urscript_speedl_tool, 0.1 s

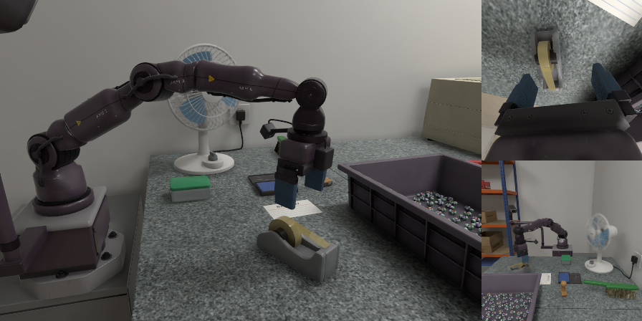R 112 241 541, -4 100 3, 66 0 75, 94. Camera 361, 0 32 95, 100 0 0

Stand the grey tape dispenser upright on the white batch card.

speedl(in_tool([-0.170, -0.103, 0.025, -0.02, -0.48, 0.27]), a=5)
rq_move(0)
